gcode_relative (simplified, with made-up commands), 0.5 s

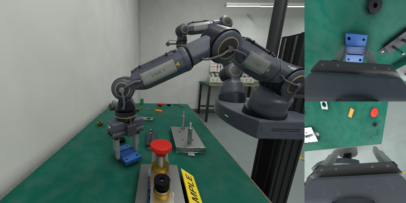R 392 -213 314, 0 0 -100, 0 -100 0, 110. L 642 340 25, 0 0 -100, -77 -63 1, 57. Base. Camera 540 787 314, 3 -97 -23, -100 -4 1

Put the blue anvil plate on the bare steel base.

T1 G91 G1 X-0.3 Y-0.2 Z0.1
T2 G91 G1 X-66.5 Y-39.9 Z66.1 A0.3 B-0.1 C-11.3 S47.5
